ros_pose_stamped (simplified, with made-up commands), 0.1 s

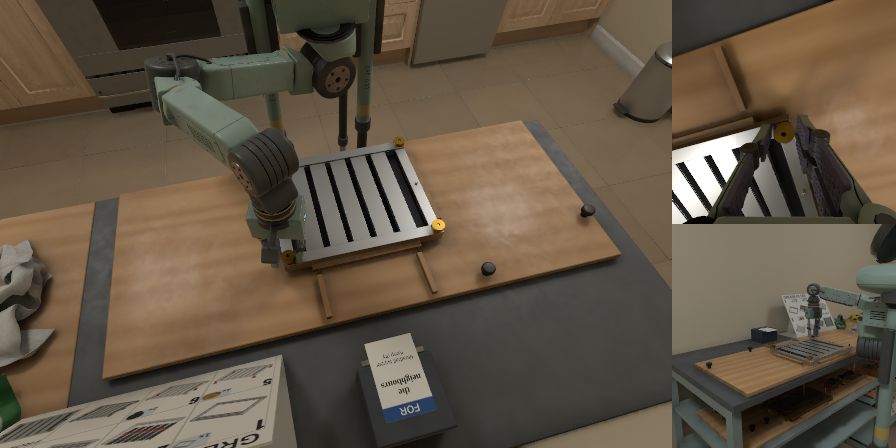R 678 -179 949, 0 0 -100, -29 -96 0, 31. Base. Camera 1026 -164 1556, -54 12 -84, 24 97 -1
pose: {position: {x: 0.6780, y: -0.1788, z: 0.9488}, orientation: {x: -0.989, y: 0.145, z: 0.002, w: 0.002}}
gripper: {position: 0.0313}
base: {forward: 0.0000, left: 0.0000, turn_left: 0.000}

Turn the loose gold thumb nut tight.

pose: {position: {x: 0.6778, y: -0.1790, z: 0.9488}, orientation: {x: -0.996, y: -0.094, z: 0.002, w: 0.001}}
base: {forward: -0.0001, left: 0.0000, turn_left: 0.000}
